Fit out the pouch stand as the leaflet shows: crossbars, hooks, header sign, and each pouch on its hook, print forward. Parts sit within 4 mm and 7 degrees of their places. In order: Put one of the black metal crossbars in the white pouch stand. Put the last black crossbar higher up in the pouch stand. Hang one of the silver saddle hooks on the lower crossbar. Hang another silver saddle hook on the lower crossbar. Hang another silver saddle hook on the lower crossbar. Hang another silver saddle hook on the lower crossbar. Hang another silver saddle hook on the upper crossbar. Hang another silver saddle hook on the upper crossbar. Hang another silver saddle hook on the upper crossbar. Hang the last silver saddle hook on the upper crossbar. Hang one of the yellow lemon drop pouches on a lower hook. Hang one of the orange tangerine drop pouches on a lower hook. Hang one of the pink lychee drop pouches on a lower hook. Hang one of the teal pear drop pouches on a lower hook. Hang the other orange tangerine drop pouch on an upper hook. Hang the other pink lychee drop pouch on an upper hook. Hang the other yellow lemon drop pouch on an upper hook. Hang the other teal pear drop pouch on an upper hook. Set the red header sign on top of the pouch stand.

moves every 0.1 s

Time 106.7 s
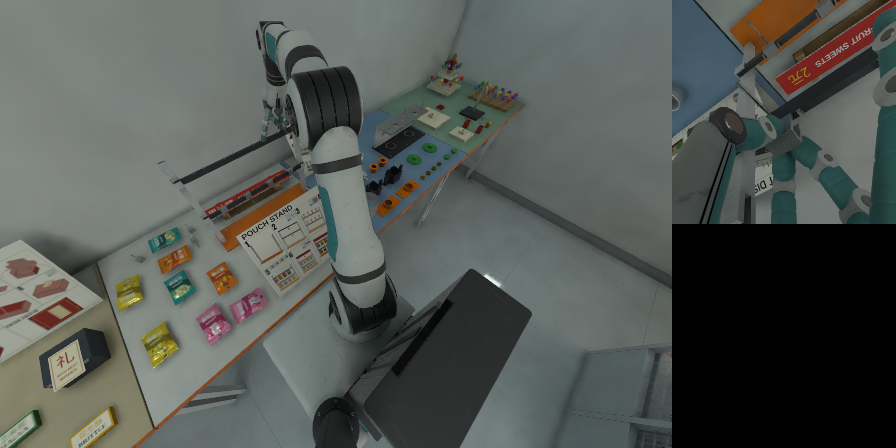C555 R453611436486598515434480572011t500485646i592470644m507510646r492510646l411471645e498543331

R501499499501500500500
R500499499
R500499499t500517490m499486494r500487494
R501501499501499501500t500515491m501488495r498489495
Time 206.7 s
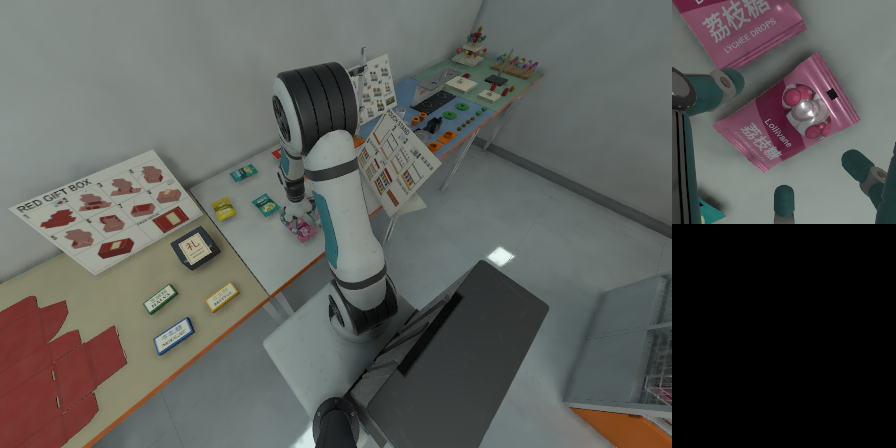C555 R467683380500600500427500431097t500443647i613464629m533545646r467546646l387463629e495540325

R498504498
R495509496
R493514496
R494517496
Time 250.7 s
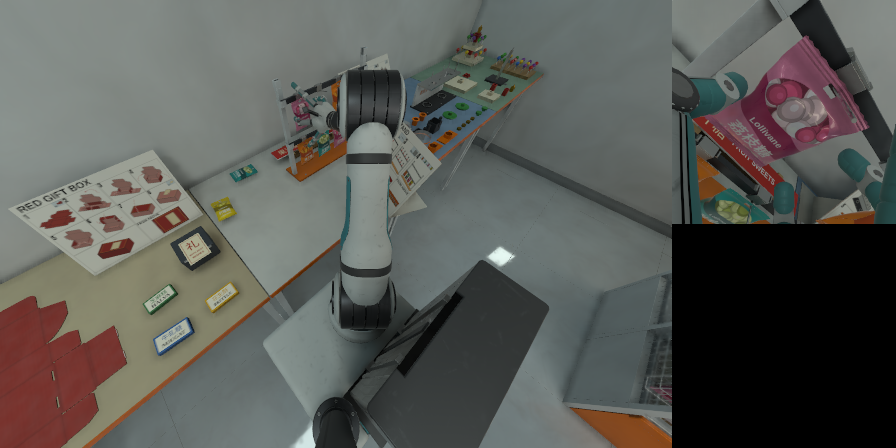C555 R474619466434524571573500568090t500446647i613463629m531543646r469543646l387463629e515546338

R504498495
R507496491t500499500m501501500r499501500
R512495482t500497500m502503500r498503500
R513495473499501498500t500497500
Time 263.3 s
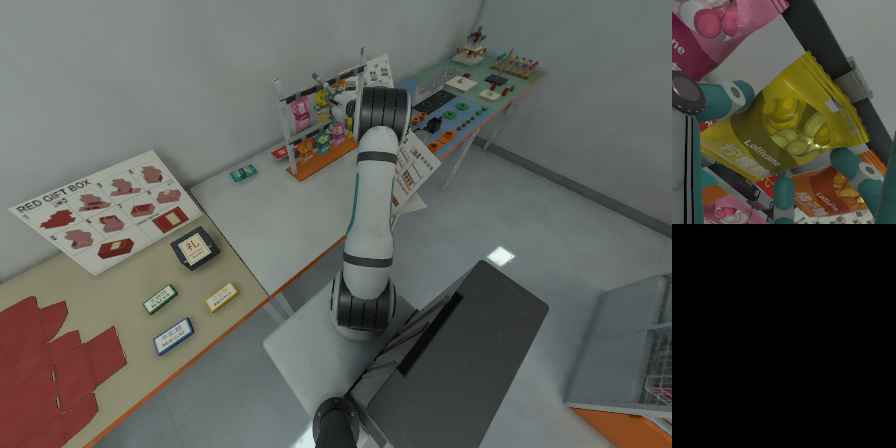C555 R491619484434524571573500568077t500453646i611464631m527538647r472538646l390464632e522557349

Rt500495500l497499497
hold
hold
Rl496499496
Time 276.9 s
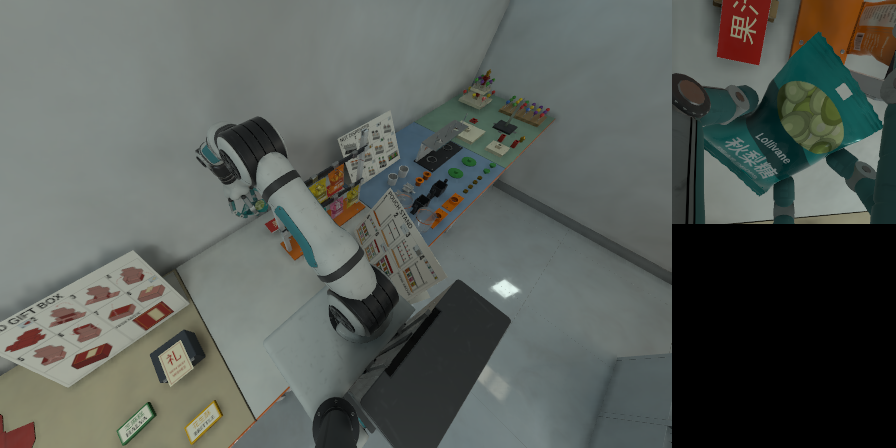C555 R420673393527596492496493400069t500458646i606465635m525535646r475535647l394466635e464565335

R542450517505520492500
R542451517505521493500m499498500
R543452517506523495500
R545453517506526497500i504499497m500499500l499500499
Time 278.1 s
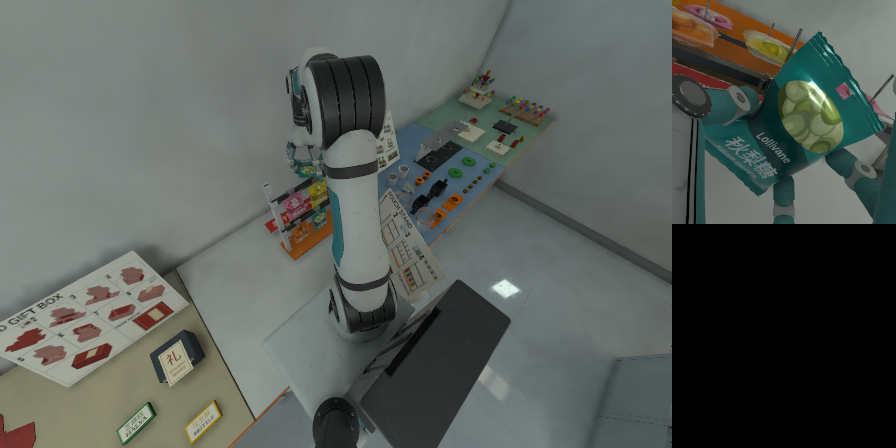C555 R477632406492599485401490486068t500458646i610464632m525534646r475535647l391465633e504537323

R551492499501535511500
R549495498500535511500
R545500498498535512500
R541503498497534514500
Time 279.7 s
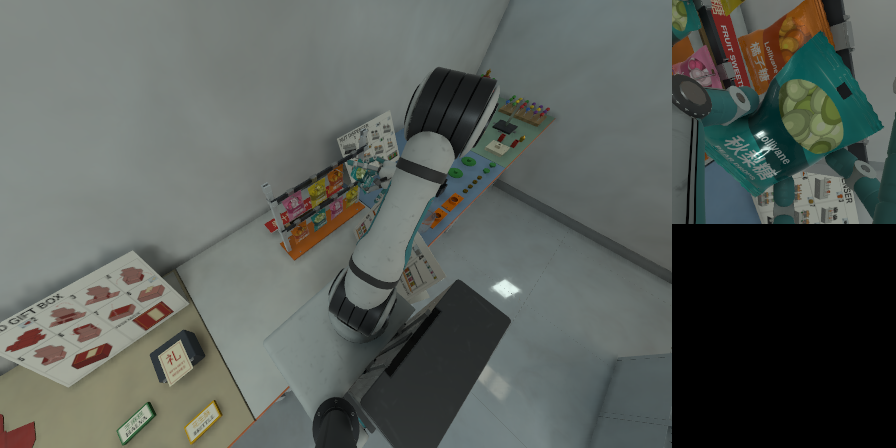C555 R530651411428549550545479587068t500458646i610464632m525534646r475535647l389464631e541542325

R517523508494527521500
R512521510495524519500
R503515509498515511500
R495507508500506504500
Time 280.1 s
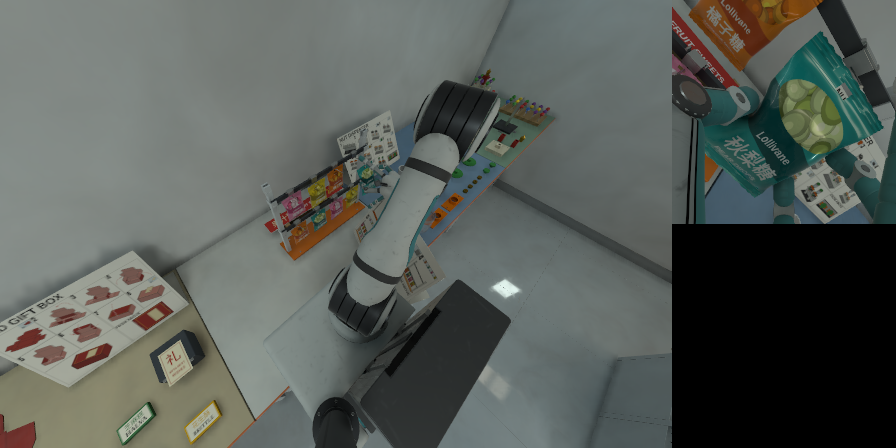C555 R535659416437535569574501567068t500458646i610464632m525534646r475535647l389464631e547548331

hold
hold
R499499499
hold
hold
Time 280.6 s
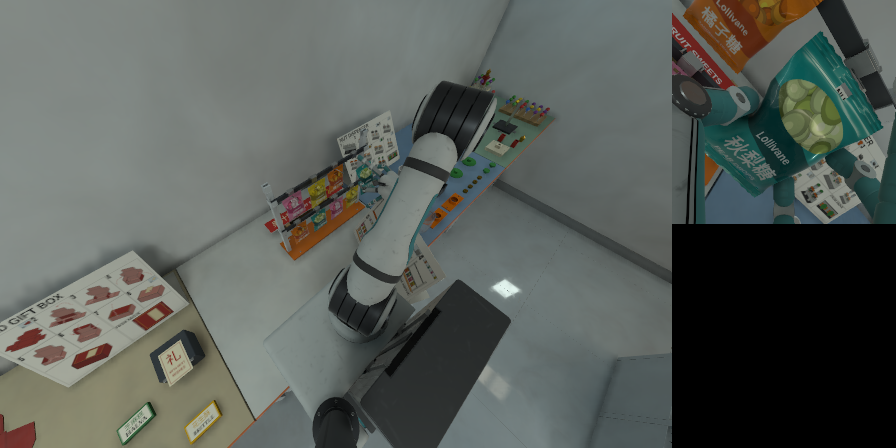C555 R535660417437535570575501567068t500458646i610464632m525534646r475535647l389464631e547549332

hold
hold
R499499500
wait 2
R500500499
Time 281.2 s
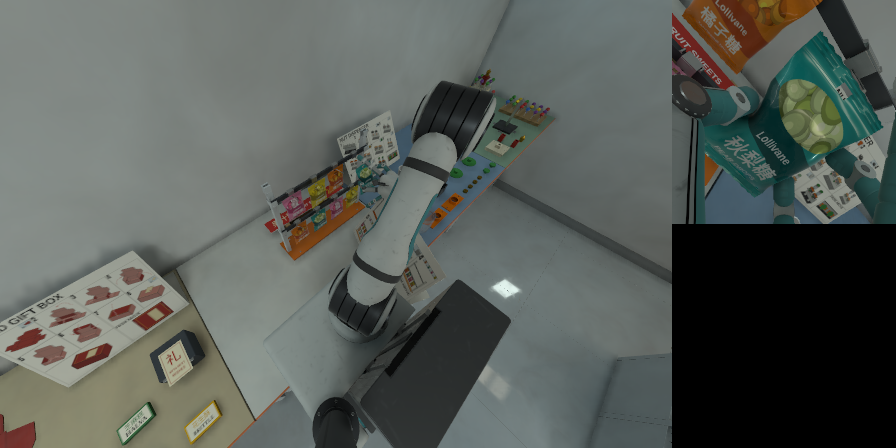C555 R534660417437535570574500567068t500458646i610464632m525534646r475535647l389464631e547549332

hold
hold
hold
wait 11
R499496504
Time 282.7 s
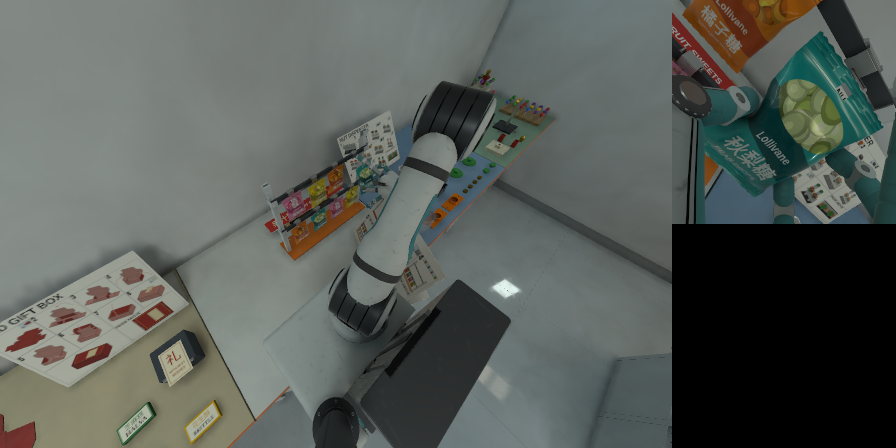C555 R535660417437535570574500567068t500458646i610464632m525534646r475535647l389464631e547549332

R499493508
R499492509
R499494507
R499497506
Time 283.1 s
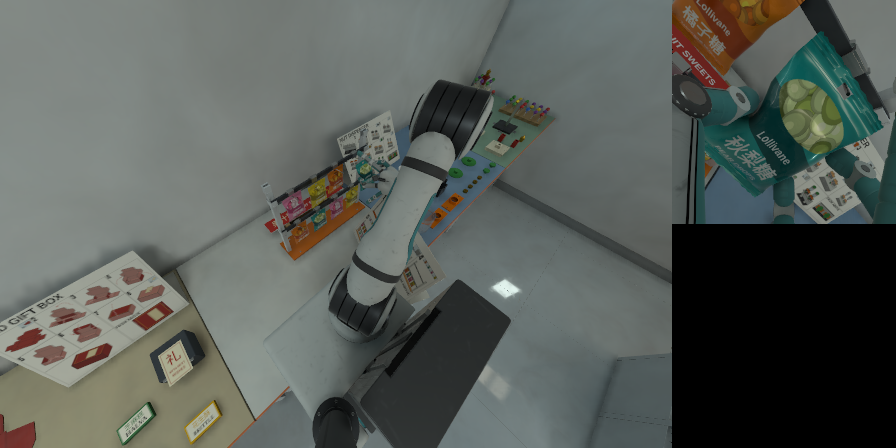C555 R534657421437535570574501567068t500458646i610464632m525534646r475535647l389464631e546549332

R499499505
R499500504
R498501504
R498501504
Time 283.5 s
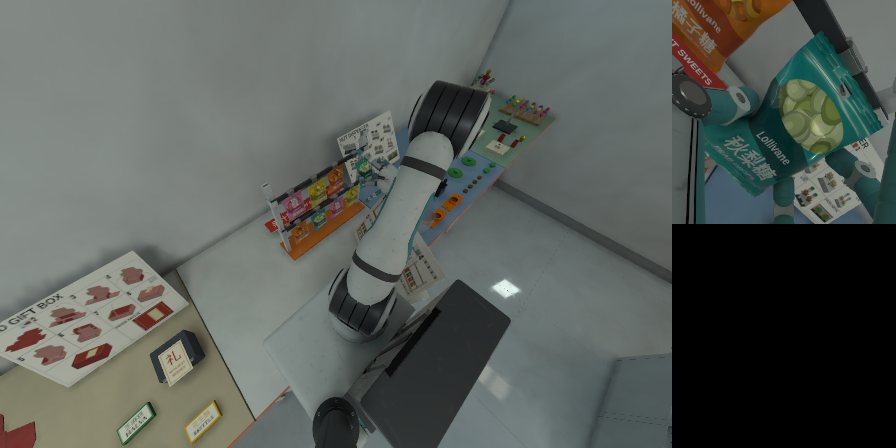C555 R534658423437535570574500567068t500458646i610464632m525534646r475535647l389464631e545549334

R498500503
R498500503
R498500503
R497501504
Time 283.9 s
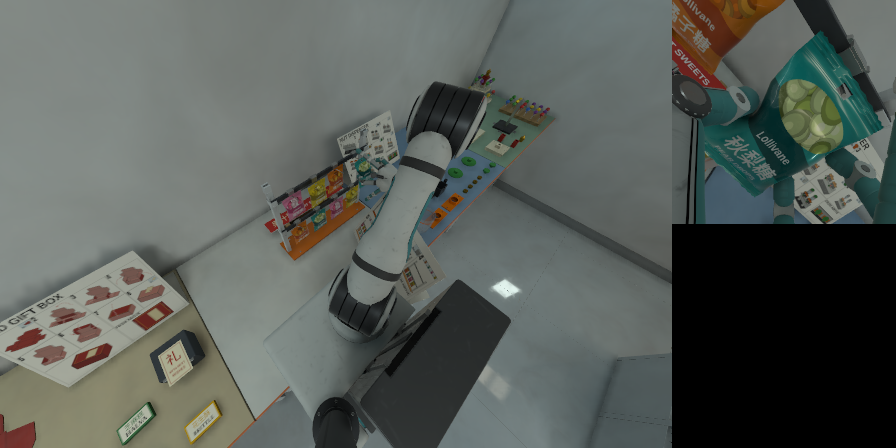C555 R534658425437535570574501567068t500458646i610464632m525534646r475535647l389464631e545550335

R495501504
R493501505
R492501506
R492502507
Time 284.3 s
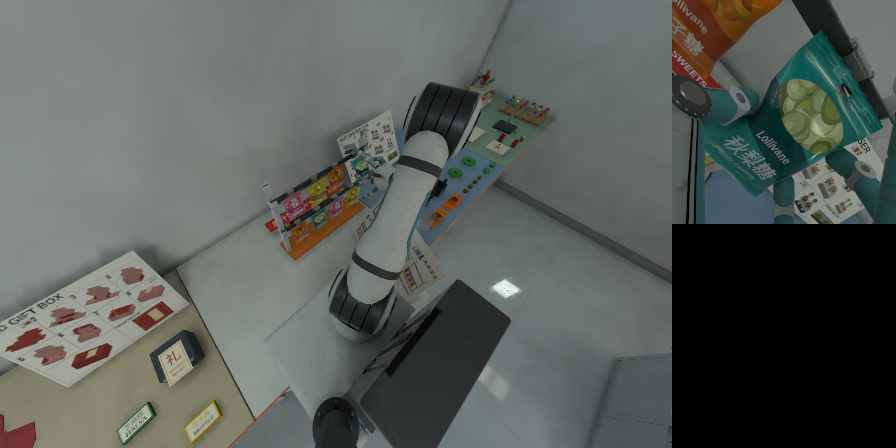C555 R531659427437535570574500567068t500458646i610464632m525534646r475535647l389464631e544551336

R493503507
R495502504
hold
hold
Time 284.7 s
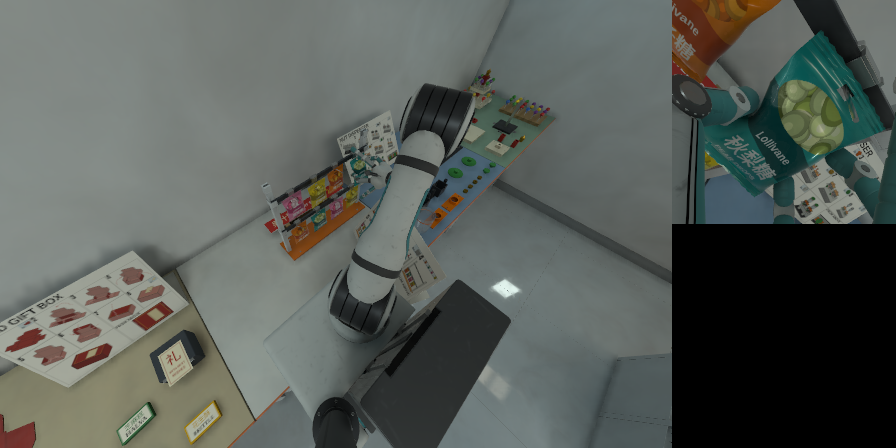C555 R529660430437535570574500567068t500458646i610464632m525534646r475535647l389464631e543552338

hold
hold
R500500499
R500501499t500501500
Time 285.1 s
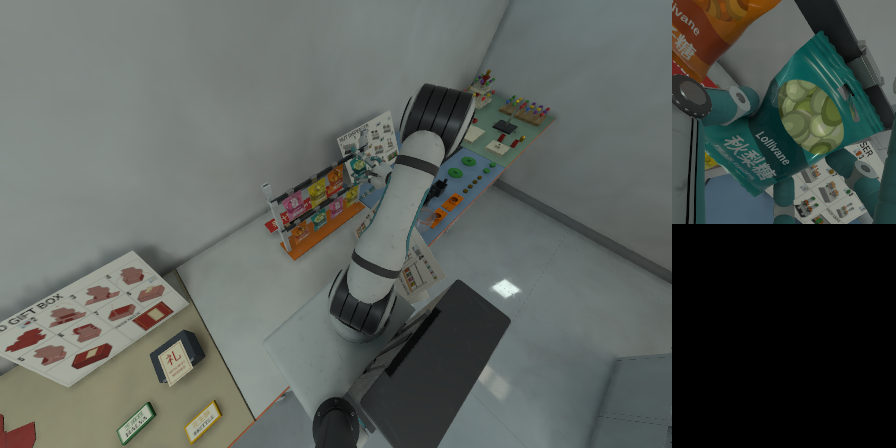C555 R529661430437535570574500567068t500458646i610464632m525534646r475535647l389464631e543552338

R500501499t500497500i501500499m502502500r499502500l499500499
Rt500492500i502500498m505507500r496506500
Rt500489500i503500498m506509500r494508500l498500498
Rr495507500l497499497
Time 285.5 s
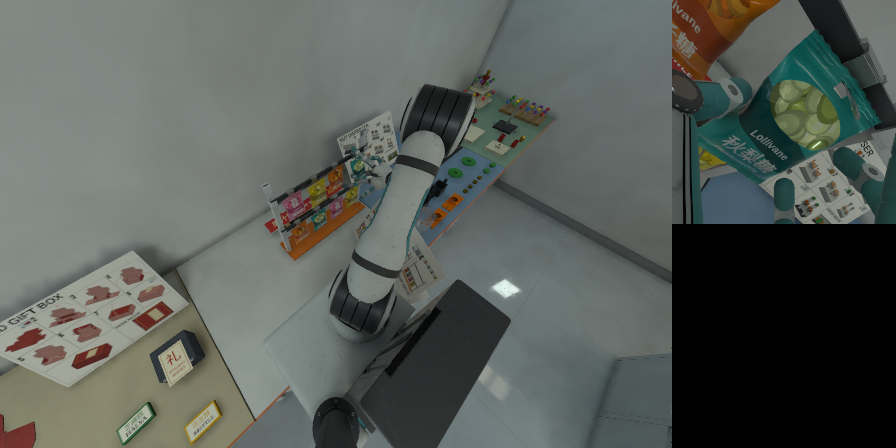C555 R529661430437535570574500567082t500451647i612464630m529539646r472539647l390464632e544553338

Rm503504500
hold
Rt500499500r499501500
R500499498
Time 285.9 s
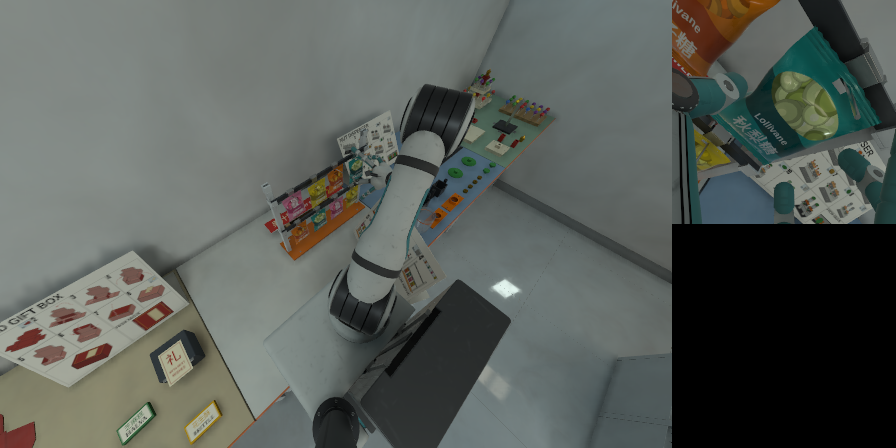C555 R529661430437535570574500567091t500446646i613464629m531543646r469543647l389464630e544553338

R502497495
R506495491
R513489483501498498500
R516482478502494494500
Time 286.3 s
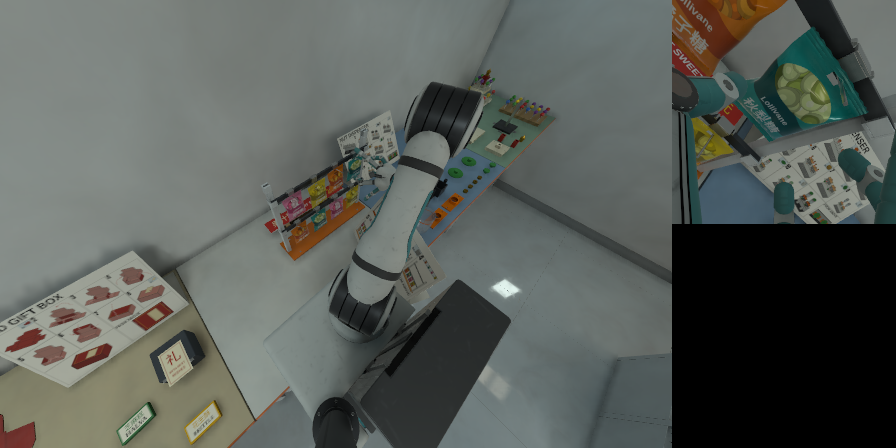C555 R533658425437535569573498568091t500446646i613464629m531543646r468543647l388464630e545551335

R506474483503486486500
R493468492505478478500
R484467500506475474500
R481469503506474473500
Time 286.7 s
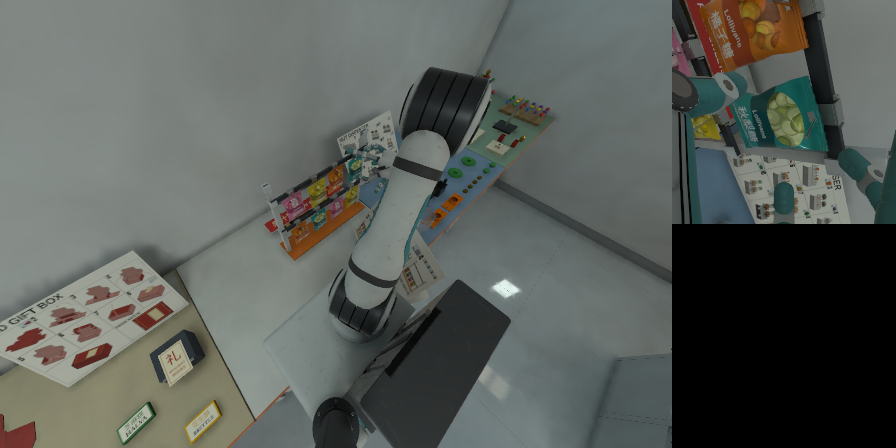C555 R530646422432552551544473586091t500446646i613464629m531543646r468544647l388464630e539542327

R478471505506474473500
R475472507505473474500
R469475511502473474500
R463478515500474473500
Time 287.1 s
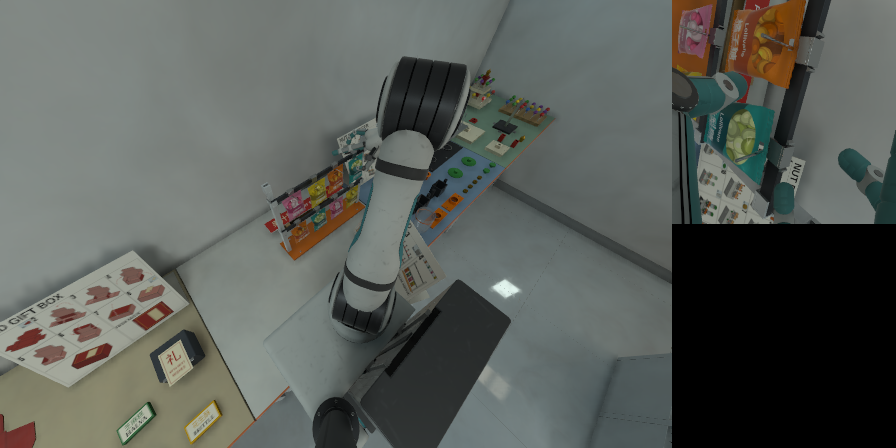C555 R521636424439573532501460592091t500446646i613464629m531543646r468544647l388464630e529538323

R455483521497477471500
R448488525494480470500
R443497528494485470500
R444509529495490472500
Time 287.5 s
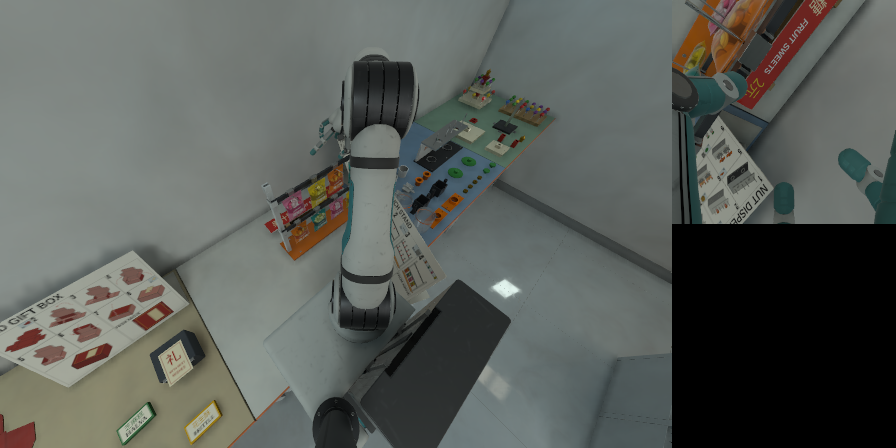C555 R497633436474596510456479587091t500446646i613464629m531543646r468544647l388464630e516541331

R451527523496495479500
R460544515496498486500
R470554508496499492500
R476558503496499495500
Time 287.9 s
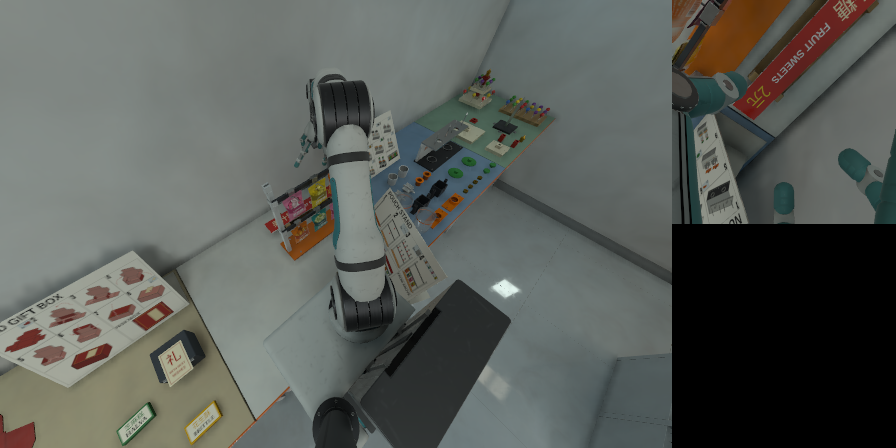C555 R483649442493600503450494586091t500446646i613464629m531543646r468544647l388464630e505553345

R479560500497498496500
R480561498498497497500
R482561497498496498500
R483561496499495499500
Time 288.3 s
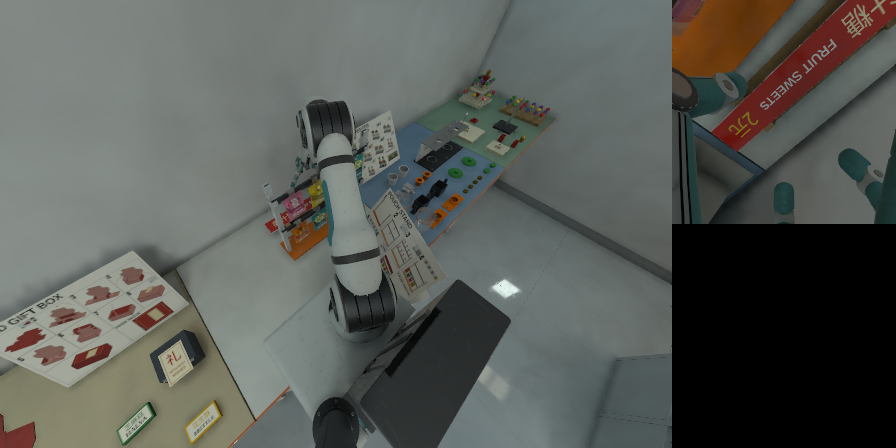C555 R474679442498600497445501584091t500446646i613464629m531543646r468544647l388464630e498567355

R483561496500495499500
R483561495501495499500
R483561495502494500500
R484559495503494500500
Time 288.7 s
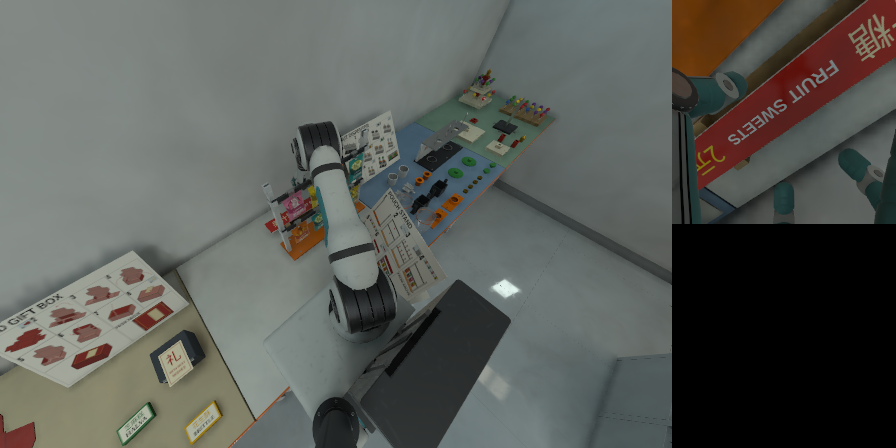C555 R466706440499600498439501579091t500446646i613464629m531543646r468544647l388464630e492582361

R487548496503496500500
R490533496503497501500
R496516498
hold
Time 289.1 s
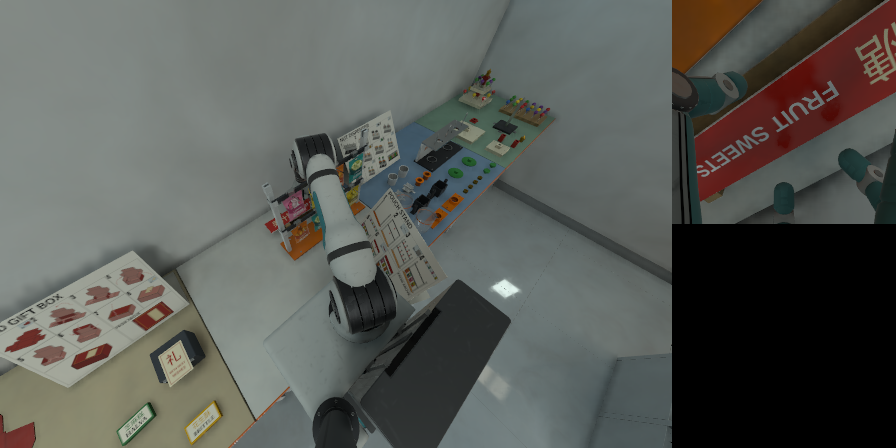C555 R463719439499600501436499577091t500446646i613464629m531543646r468544647l388464630e488591364

R501499499
R500499499
R500500500
R499503501
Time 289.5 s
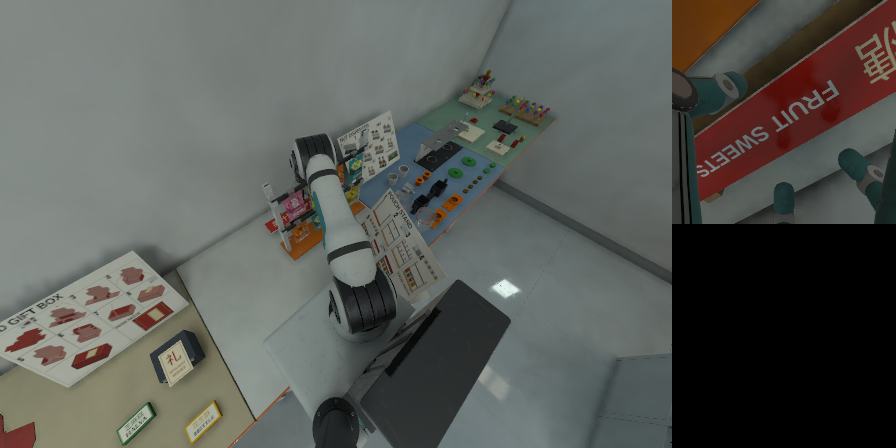C555 R462719440499600501436498577091t500446646i613464629m531543646r468544647l388464630e488591364

R499506501
R499511501
R499514502
R499515501
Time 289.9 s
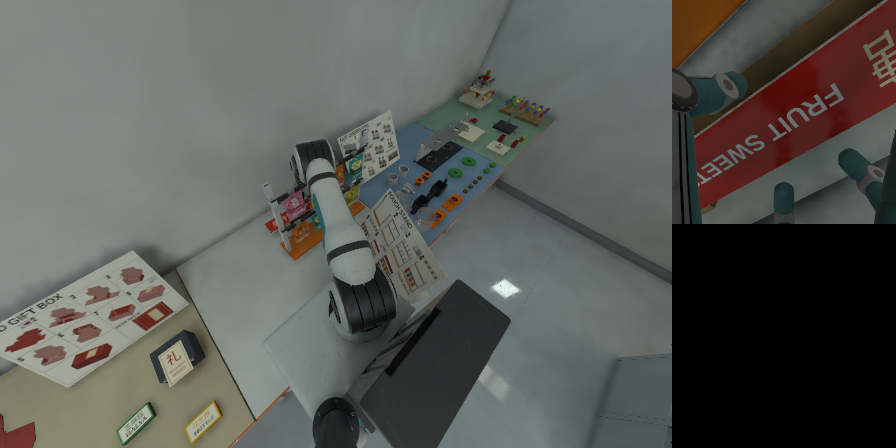C555 R462725441499600501436499577091t500446646i613464629m531543646r468544647l388464630e488596365

R500513500
R500510499
R500506499
hold
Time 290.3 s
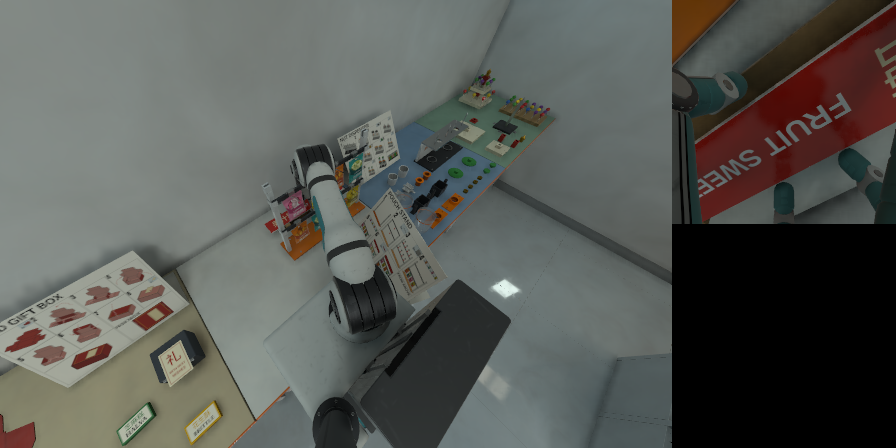C555 R462729441499600501436498577091t500446646i613464629m531543646r468544647l388464630e487600366

hold
Rt500502500m499499500r501499500l499500499
R501499499t500505500m497496500r503496500
Rt500508500m495493500r505493500
Rt500510500m494491500r506491500
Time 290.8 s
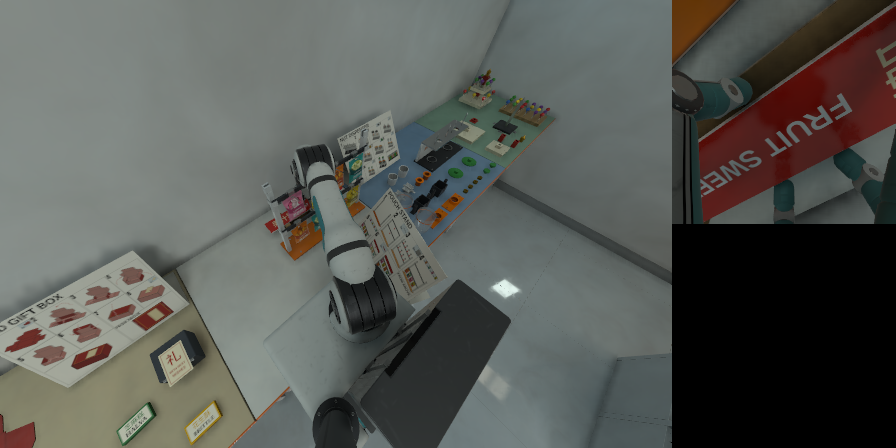C555 R462729441499600501436498577083t500451647i613464629m529540646r471540647l389464631e487600366

Rt500511500m493491500r507491500
Rt500504499i499500501m498497499r502497499
Rt500513496i496501503m494491497r506491497l501500500
Rt500523491i494501505m489484493r511484493l504501503
Rt500524491i494502505m488483493r512483493l506502505
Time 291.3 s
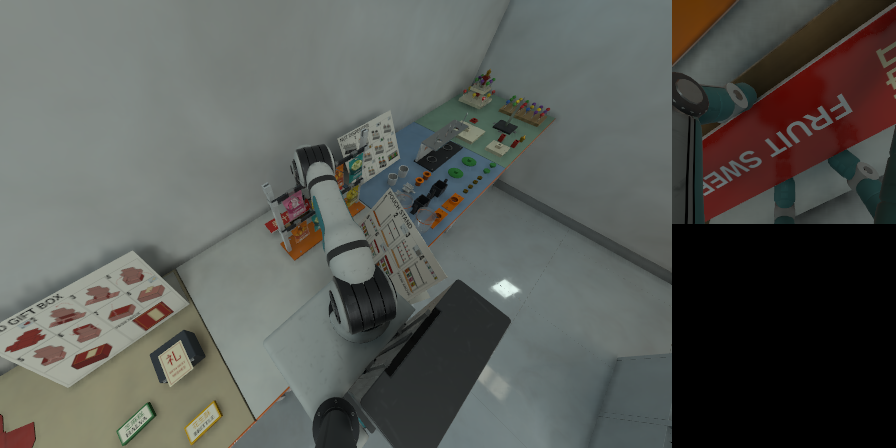C555 R462729441499600501436498577072t500456646i609465632m525536646r475536646l393465635e487600366

R500496499t500525491i494502505m488481493r512481493l504502504
R500493499i494502505m489481494r510481494l504502503
R500491499t500525491i494502505l504501503
R501490499i494502505m490481494l505501504
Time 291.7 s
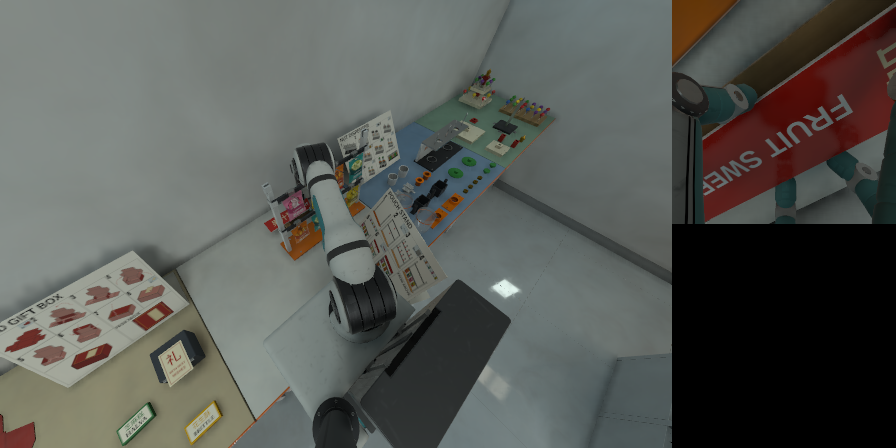C555 R462727441499600501436498577071t500456646i606466635m524536646r476536646l395466636e488598366

R501492499
hold
Rm491480493r509480493
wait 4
R501498499i495502504m492479493
hold
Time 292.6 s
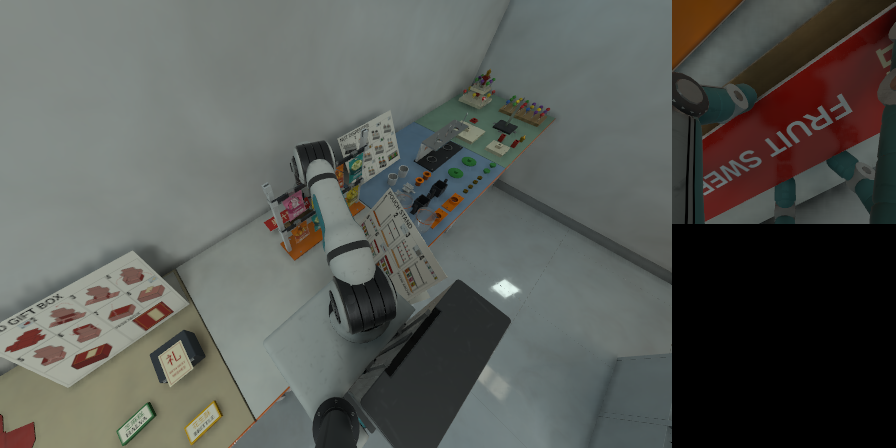C555 R462725440499600501436498577071t500456646i604466637m525536646r475536646l396466637e488597365

hold
hold
R500493500m492479493r508480493
R500486500
R501473501500500501500
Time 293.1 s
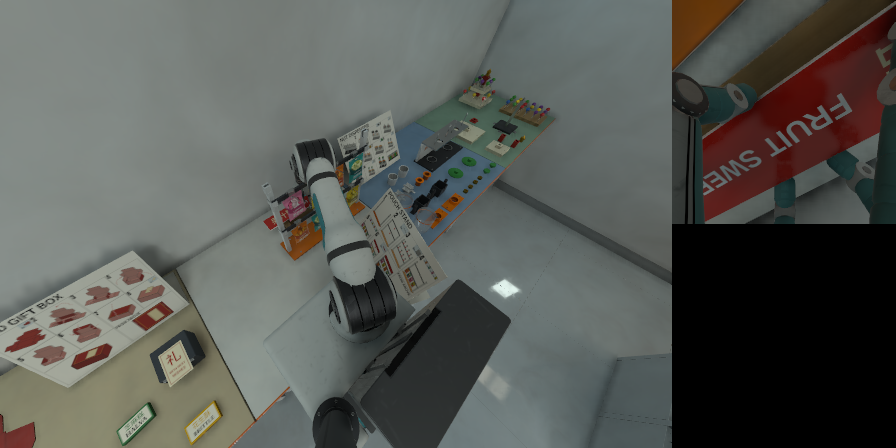C555 R462721441499600501436498577071t500456646i604466637m525535646r475535646l396466637e488595365

R502461502500500504500
R505448506500501509500
R508440510500502513500
R509436513501502516500m493479493r507479493
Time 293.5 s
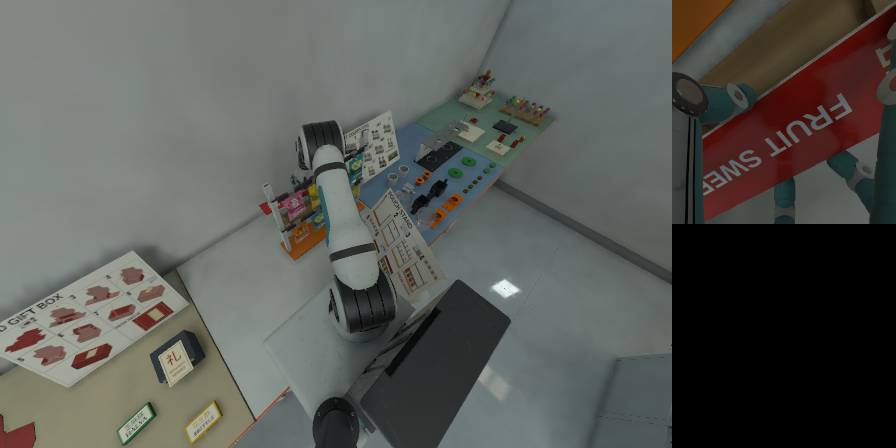C555 R463702444487599502438490578071t500456646i604466637m525535646r475535646l396466637e494581362

R510435514503502518500
R510435514505502519500
R510435513506502520500
R510436513508502520500
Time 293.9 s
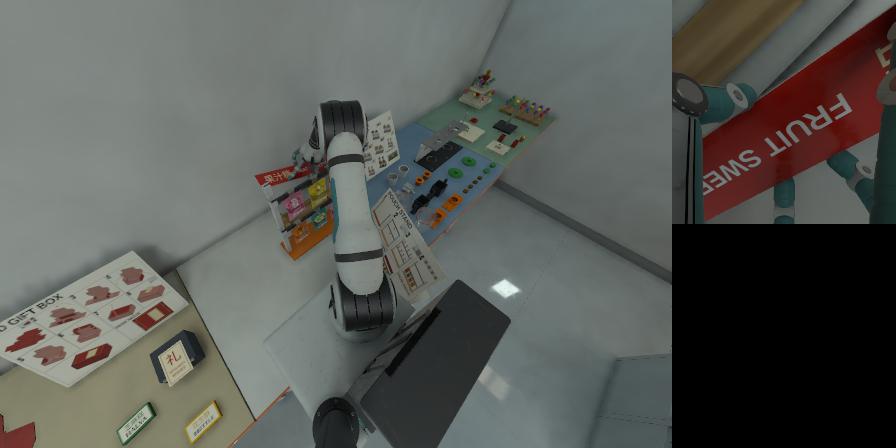C555 R467671451457590511447466578071t500455646i604466637m525535646r475535646l396465637e504567356

R511437514510502519500m494478493
R511437513512500518500
R510436513516498517500
R510437513520497516500
